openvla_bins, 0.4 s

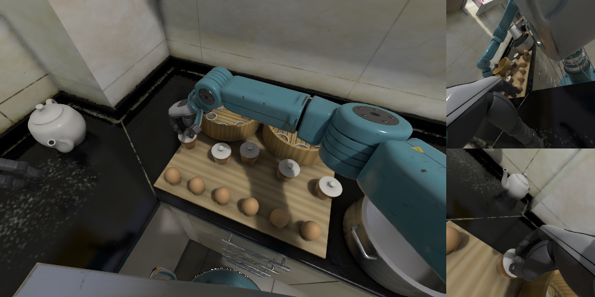R -113 -50 605, 0 58 81, -85 -42 30, 23, tips 15 29 124, 21 66 125, 4 67 125. L -391 76 343, 0 58 82, -97 21 -15, 96, tips 15 12 123, 21 -106 124, 4 -106 125. Base. Head 6 54. Camera 534, 0 -58 -81

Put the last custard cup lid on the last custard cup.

128 128 128 128 128 128 56 128 128 128 128 127 128 128 126 128 128 128 128 128 128 128 255 128 128 128 128 128 128 128 128 128 128 128 128 128 128
